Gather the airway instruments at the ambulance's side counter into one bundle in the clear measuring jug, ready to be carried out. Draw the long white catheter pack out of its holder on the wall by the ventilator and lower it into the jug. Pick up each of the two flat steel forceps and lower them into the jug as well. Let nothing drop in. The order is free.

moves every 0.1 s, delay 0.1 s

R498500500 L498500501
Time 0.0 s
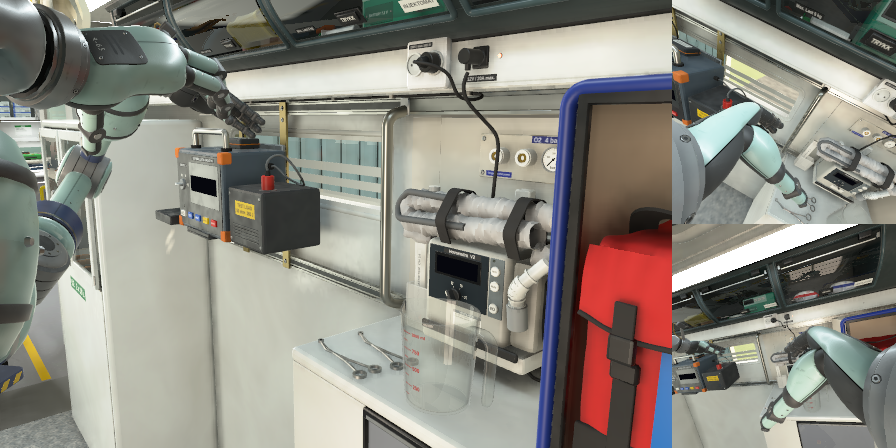C511 R457500379486553584582459540096t515488623i521606624m504606625r487607622e434562305 L457503508574560470467493406096t515512623i521394624m504394625r487393622e363529539

Lm500502500
Li498500500m500519499r500511501
Li496500500m500544485r500542494
Li495500500m502556462r502564467
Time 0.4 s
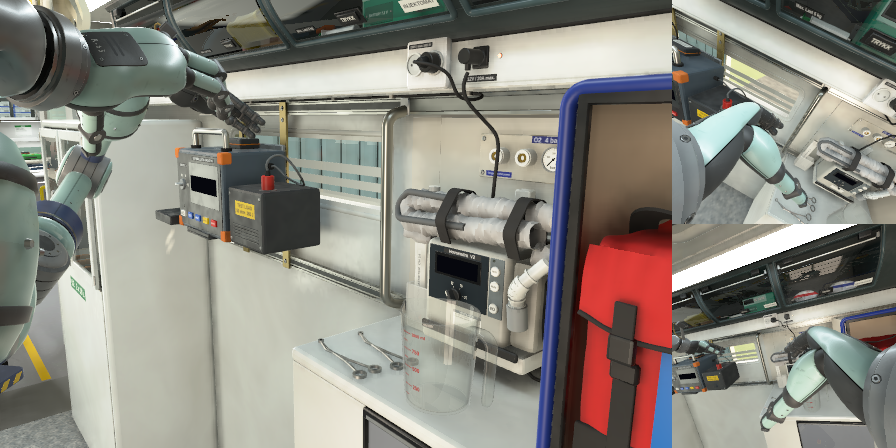C511 R457500379486553584582459540096t515488623i521606624m504606625r487607622e434562305 L457503508574560470467493406096t515512623i520394624m504405625r487400622e363529539

Lm502542456r503552448
Li498500500m502519468r503525455
Lr501503475
Lm500501494r500500492
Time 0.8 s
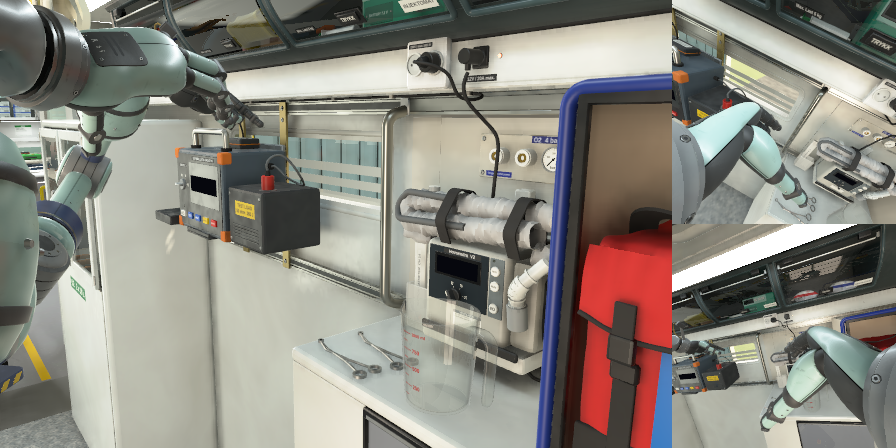C511 R457500379486553584582459540096t515488623i521606624m504606625r487607622e434562305 L457503508574560470467493406071t515512623i516396624m506456580r490460572e363529539

Li499500500m500500495r500499496
L501505502501501499500t500497501i500504501r500500498
L508513504502501499500t500493501i500507501
L516522507503502498500t500490501i500510501
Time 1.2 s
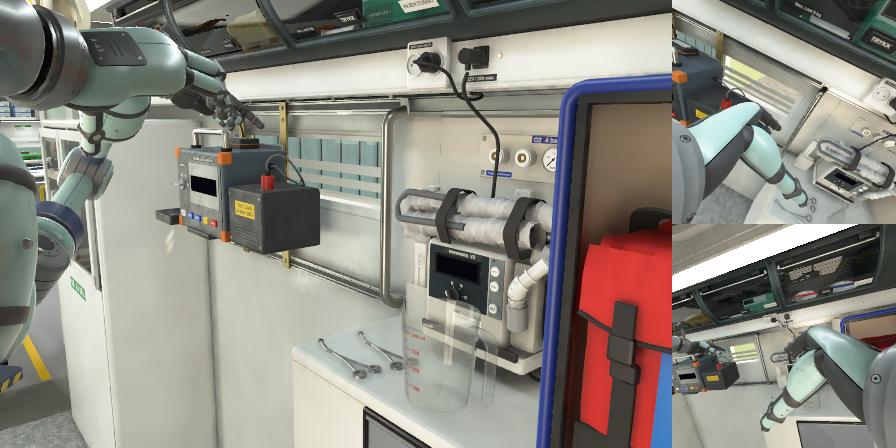C511 R457500379486553584582459540096t515488623i521606624m504606625r487607622e434562305 L458505508574560470466494406069t515511623i515397625m506457574r490460566e364530539

L521530510505503498500t500489500i500510500
L525534510506503497500t500489500i500510500e519525507
L527534509506503497500t500489500i500510500e505512503
L526535509506503497500t500489500i500511500e499504501
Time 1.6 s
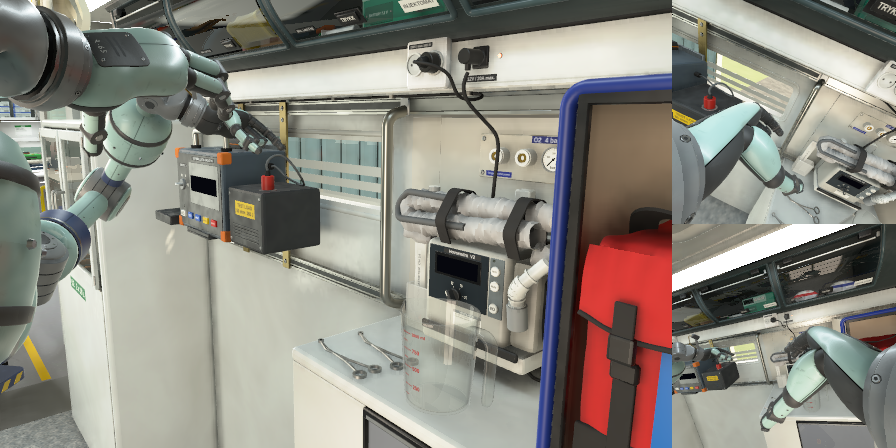C511 R457500379486553584582459540096t515488623i521606624m504606625r487607622e434562305 L469517511575559470462502407049t515497624i515410625m506457574r490460566e370541543

L526536509506504497500t500489500i500511500
R497499500 L528537509507504497500t500489500i500511500
L530538510507503497500t500490500i500510500
L530536509506503497500t500492500i500504500
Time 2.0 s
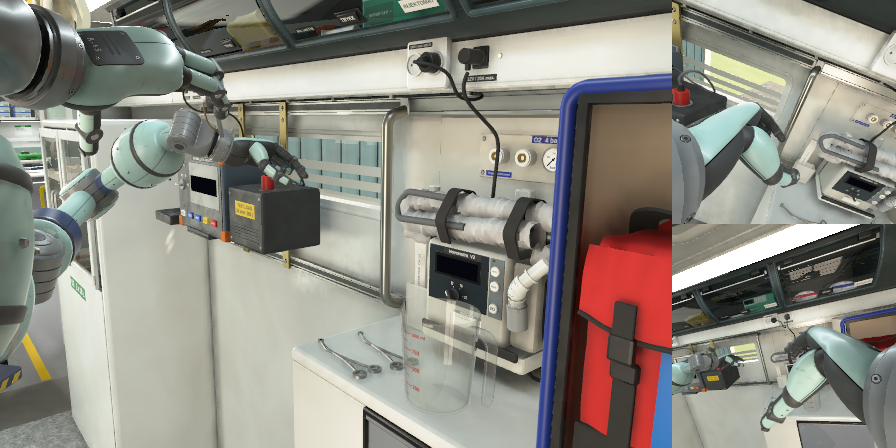C511 R457500379486553584582458540096t515488623i521606624m504606625r487607622e434562305 L483534515576558472457513411026t515483624i515425625m506457574r490460566e364541542

L526532508505503497500t500498500i500504500
L520525507505503498500t500498500
L513519505504502498500t500497499i500505499
L507511504t501484496i502516496m500500498r500500498
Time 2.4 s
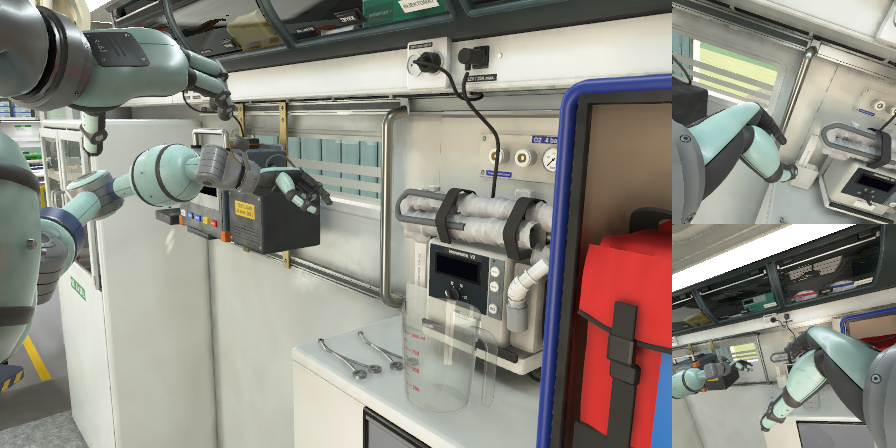C511 R457500379486553584582459540096t515488623i521606624m504606625r487607622e434562305 L493545518577558472454520414021t515479624i516429625m506457574r490460566e366542543

L502504502t500499500i499500500m500500501r499500500
L500500501500500500500t500492499i500506499m500500499r500500499
Lt499507502i498491502m500500501r500500501
Li499495501
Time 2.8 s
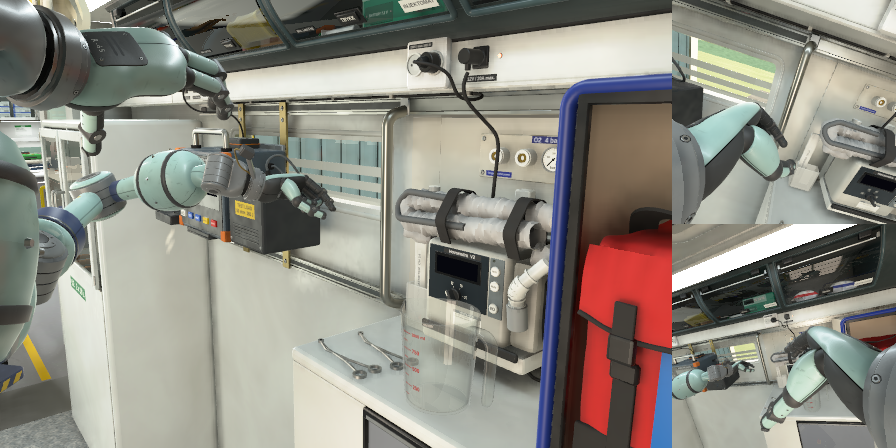C511 R457500379486553584582459540096t515488623i521606624m504606625r487607622e434562305 L495547518577557472454521414010t515471623i516435624m506457573r490460565e367542543

L497499501
L499500502
L508502503502499498500
L518504504504498497500
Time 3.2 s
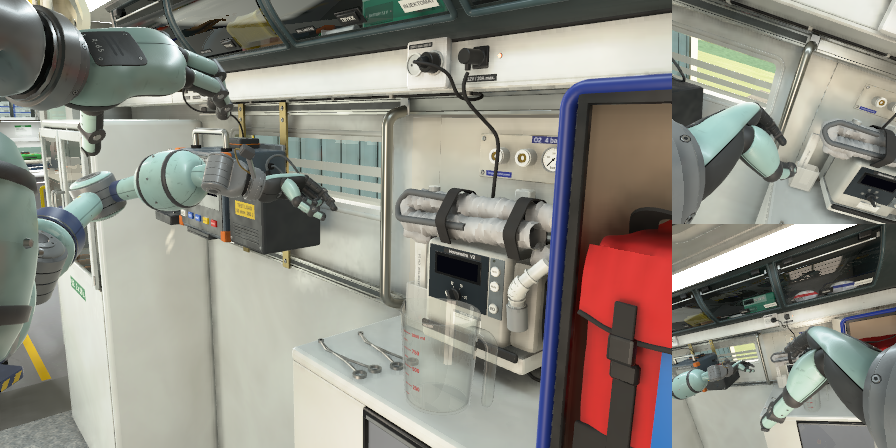C511 R457500379486553584582459540096t515488623i521606624m504606625r487607622e434562305 L495547519577557473454521414018t515477624i515430625m506457574r490460566e367542543

L526507505505496496500
L531508507505496495500
L533509507505496495500
L531508507506496495500
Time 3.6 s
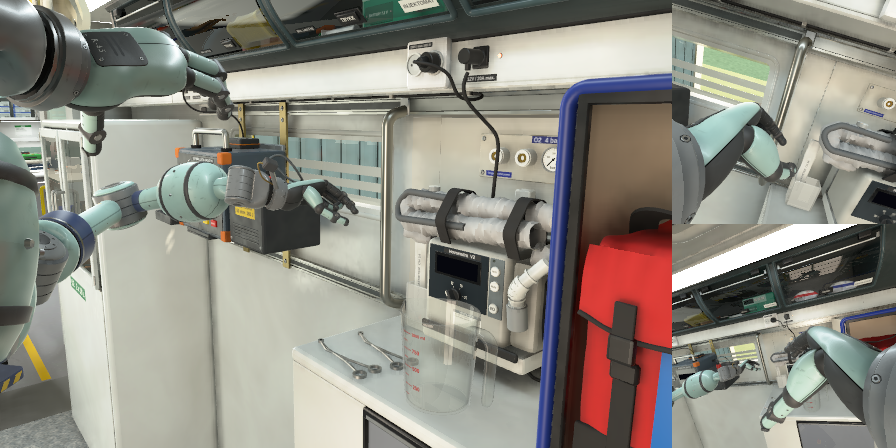C511 R457500379486553584582459540096t515488623i521606624m504606625r487607622e434562305 L509550522582554482460531413019t515477624i515430625m506457574r490460566e382549544

L528508506505496495500
L525508505504497496500
L523508504502498498500
L520507504501499499500
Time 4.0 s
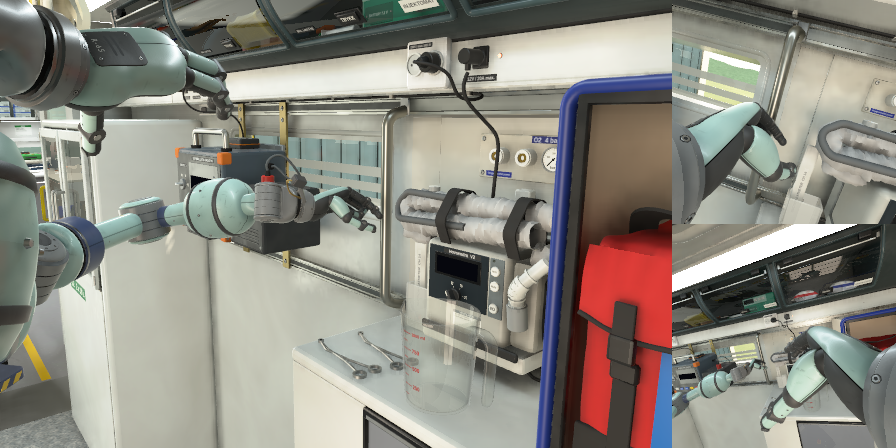C511 R457500379486553584582459540096t515488623i521606624m504606625r487607622e434562305 L520554524585551488465538414019t515477624i515430625m506457574r490460566e392555543

L519507504
L518507504
L517507503
L514506502
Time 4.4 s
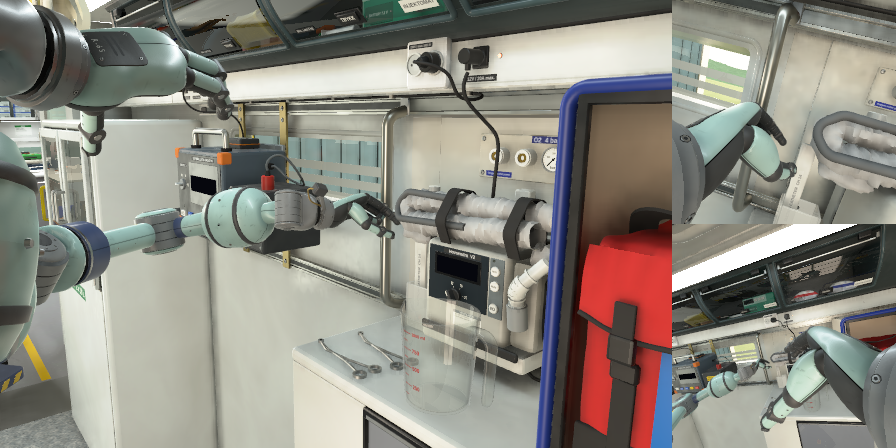C511 R457500379486553584582459540096t515488623i521606624m504606625r487607622e434562305 L529557525586550488466538414019t515477624i515430625m506457574r490460566e400561540

L507503502
L501500501
hold
hold
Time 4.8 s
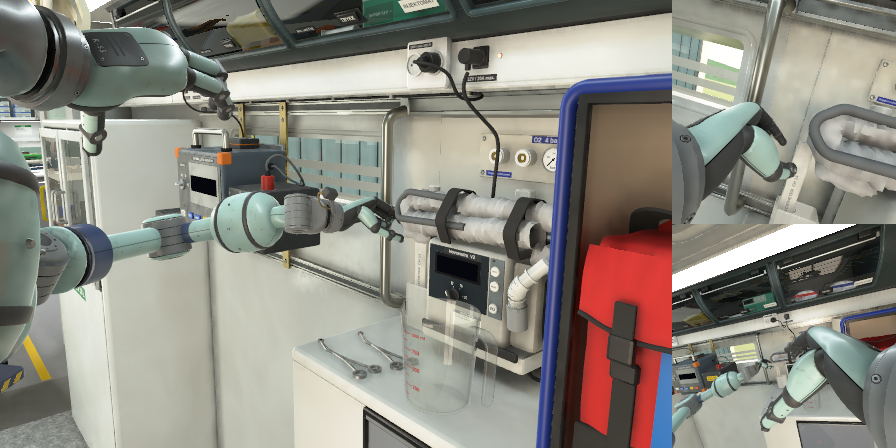C511 R457500379486553584582459540096t515488623i521606624m504606625r487607622e434562305 L533559525586550488466538414019t515477624i515430625m506457574r490460566e404563539

hold
hold
L497499502
L496499502
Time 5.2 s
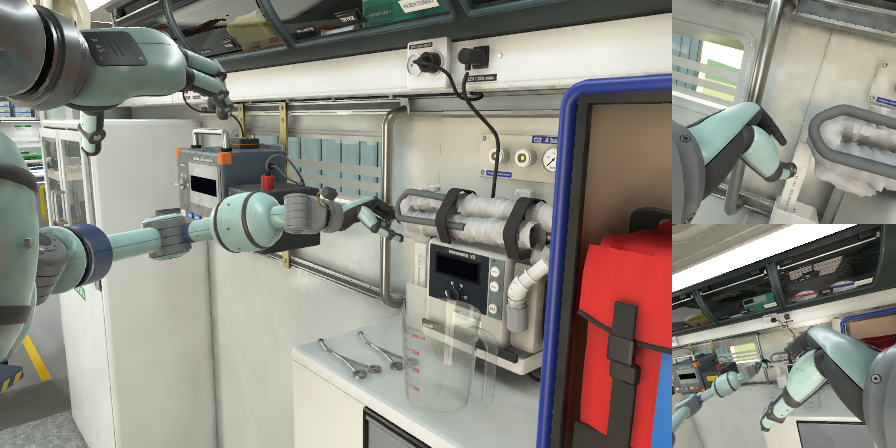C511 R457500379486553584582459540096t515488623i521606624m504606625r487607622e434562305 L533558525586550489466538414019t515477624i515430625m506457574r490460566e404563539

hold
hold
hold
hold
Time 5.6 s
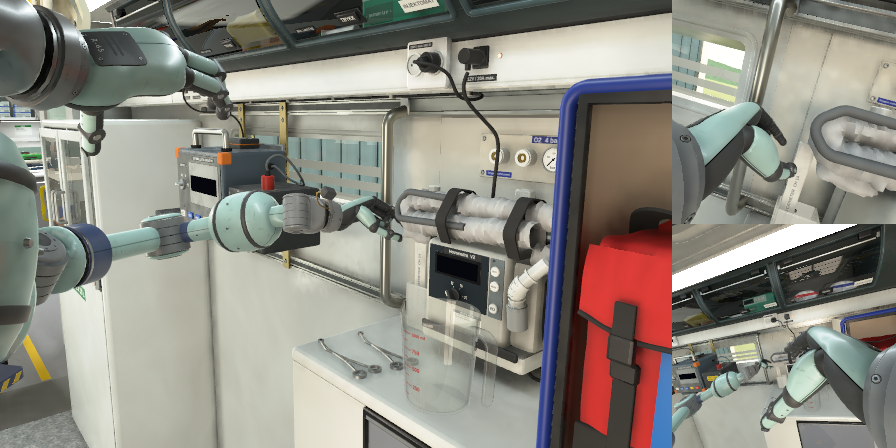C511 R457500379486553584582459540096t515488623i521606624m504606625r487607622e434562305 L532558526586550489466538414019t515477624i515430625m506457574r490460566e404563539

hold
L500500500
L502501500
L503502500
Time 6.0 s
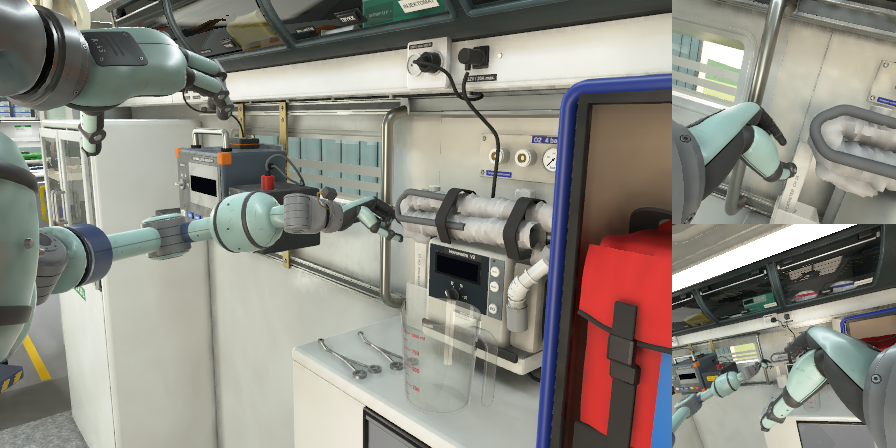C511 R457500379486553584582459540096t515488623i521606624m504606625r487607622e434562305 L533559525586550488466538414019t515477624i515430625m506457574r490460566e404563539

L503502500500499499500
L503502500
L503502500
L502502500
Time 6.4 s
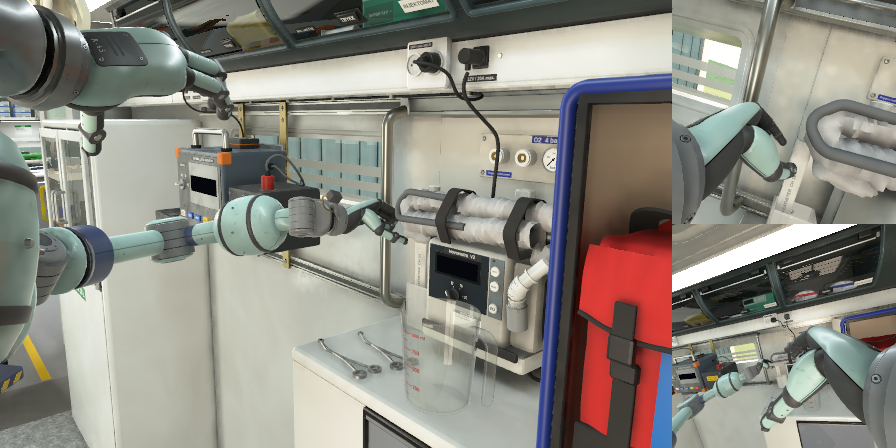C511 R457500379486553584582459540096t515488623i521606624m504606625r487607622e434562305 L535560525586550489467538414019t515477624i515430625m506457574r490460566e406564538

L502502500
L502502499
L502502499
L502502499
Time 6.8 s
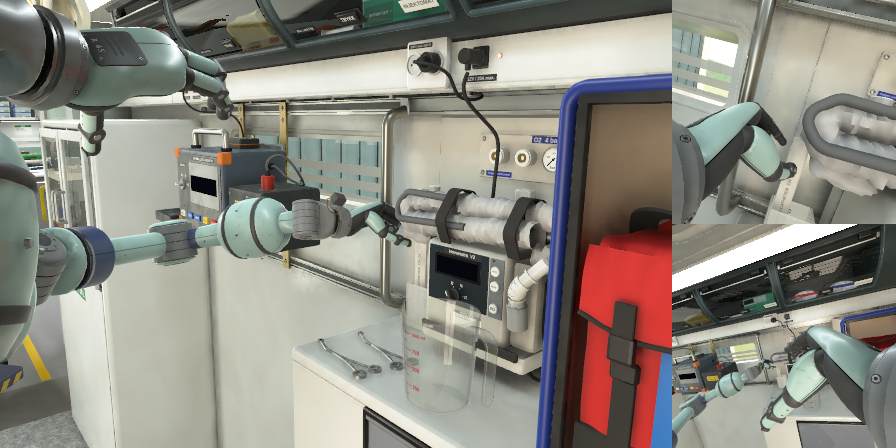C511 R457500379486553584582459540096t515488623i521606624m504606625r487607622e434562305 L537561525586550489467538414019t515477624i515430625m506457574r490460566e408566537

L502502499
L502502499
L502502499
L502502498
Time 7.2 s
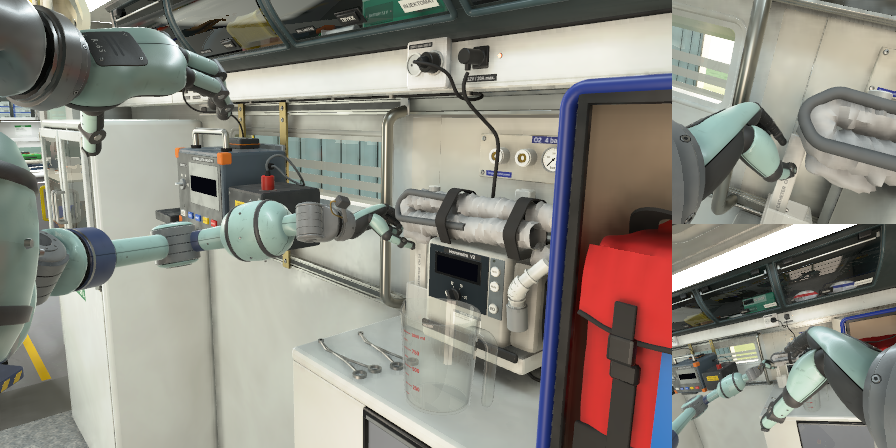C511 R457500379486553584582459540096t515488623i521606624m504606625r487607622e434562305 L539562524586550489467538414019t515477624i515430625m506457574r490460566e410567536

L502502499
L500501500
hold
hold
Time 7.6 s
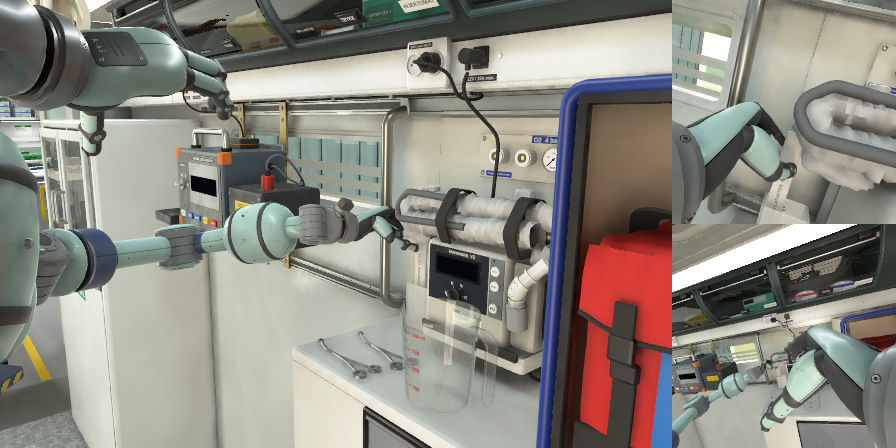C511 R457500379486553584582459540096t515488623i521606624m504606625r487607622e434562305 L540563523586550489467538414019t515477624i515430625m506457574r490460566e411568535

hold
Lt500496500i500503500
Lt500495500i500504500
Lt500495500i500505500
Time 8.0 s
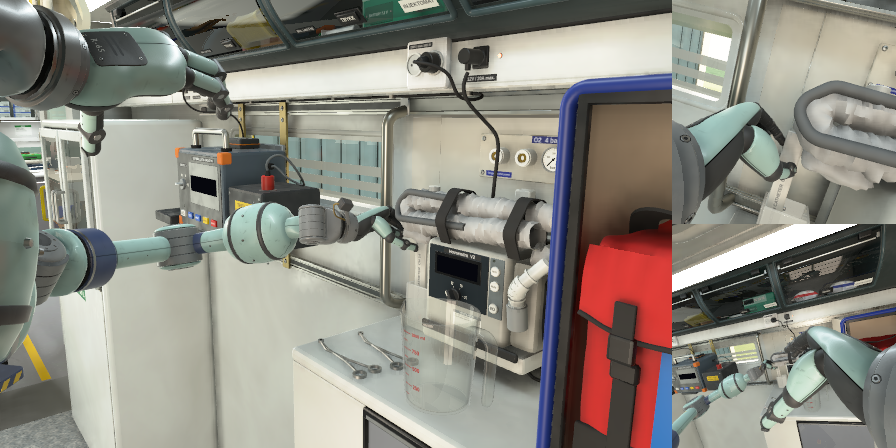C511 R457500379486553584582459540096t515488623i521606624m504606625r487607622e434562305 L540563523586550489467538414016t515475624i515431625m506457574r490460566e411568535

Lt500495500i500505500
Lt500496500i500505500
Lt500496500i500505500
Lt500496500i500505500
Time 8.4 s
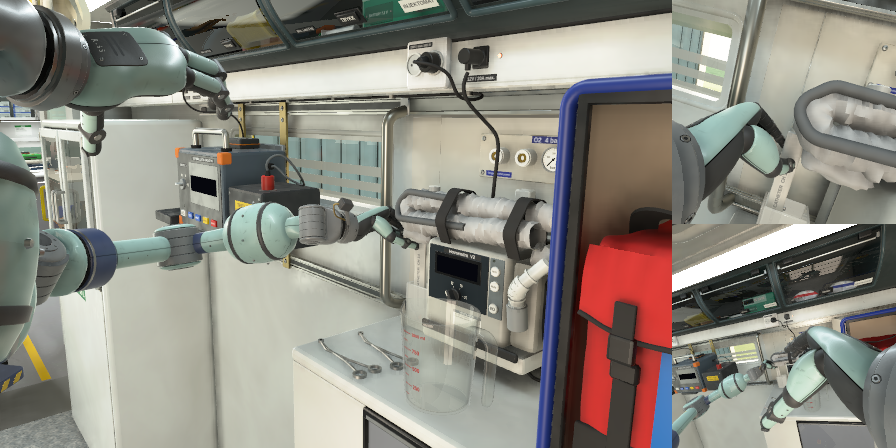C511 R457500379486553584582459540096t515488623i521606624m504606625r487607622e434562305 L540563523586550489467538414008t515469624i515436625m506457574r490460566e411568535

Lt500496500i500505500
Lt500496500i501505500
Lt500496500i501505500
Lt500495500i501506500
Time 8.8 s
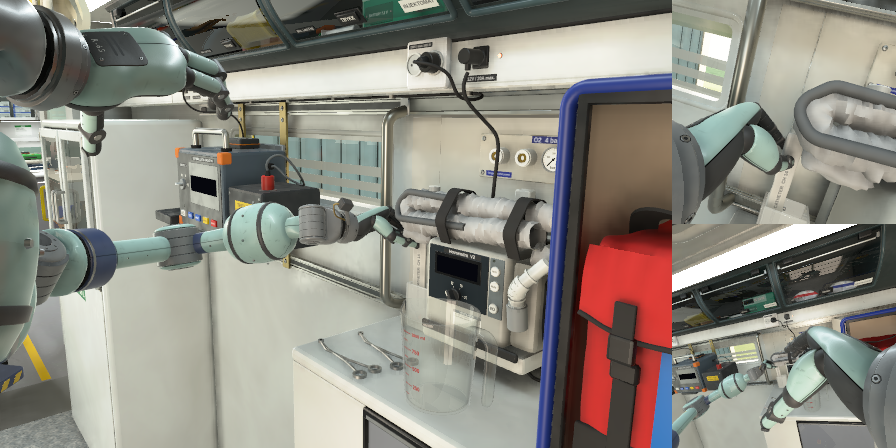C511 R457500379486553584582459540096t515488623i521606624m504606625r487607622e434562305 L540563523586550489467538414001t515465625i516442626m506457574r490460566e411568535

Lt500497499i500504499
Lt500493497i501508497m500500498r500500498
Lt501488495i502511495m500500497r500500497
Lm500500497
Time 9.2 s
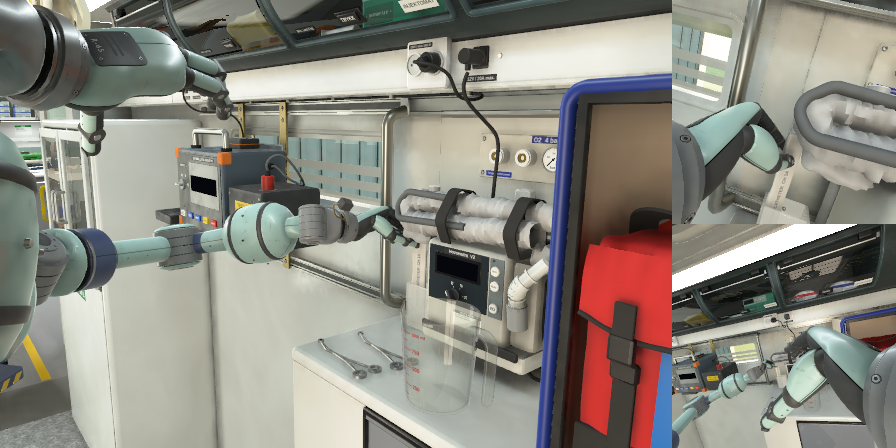C511 R457500379486553584582459540096t515488623i521606624m504606625r487607622e434562305 L540563523586550489467538414000t516464624i516444625m506457572r490460564e411568535

Lt501488496i502511496m500500497r500500497
Lt500489497m500500497r500500497
Lm500500497
Lm500500497r500500497
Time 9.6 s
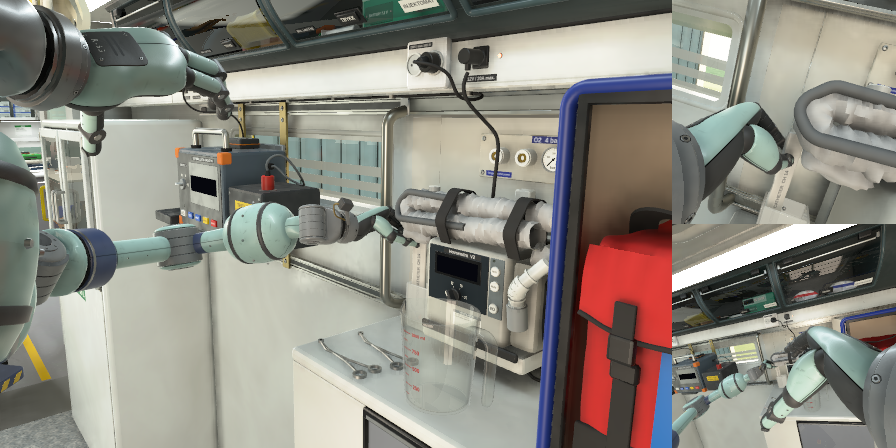C511 R457500379486553584582459540096t515488623i521606624m504606625r487607622e434562305 L540563523586550489467538414000t516464624i516444625m506456569r490460561e411568535

L496498501499499500500
L493495502498496499500m500500497r500499497
L491493503498494498500
L490493503498494499500m500500497r500499498
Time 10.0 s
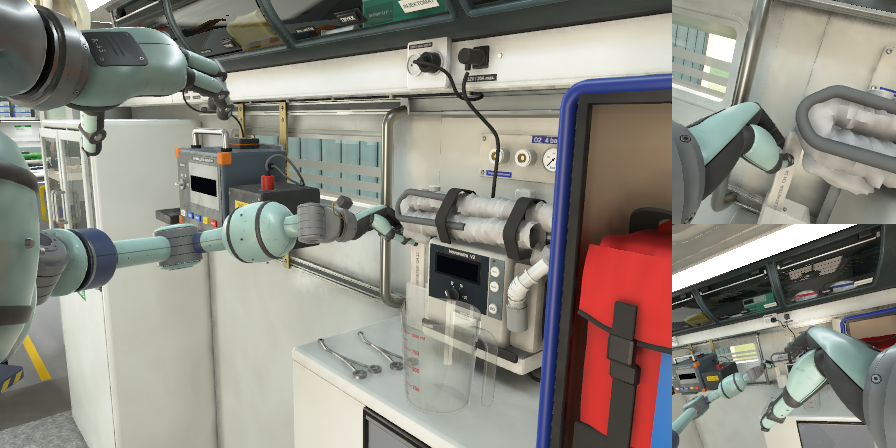C511 R457500379486553584582459540096t515488623i521606624m504606625r487607622e434562305 L539562524587549491470537412000t516464624i516444625m506456566r490459558e411568535

L490493503498494499500
L490492504497493499500
L490491504497493499500m500499498r500498499
L490488503497493499500
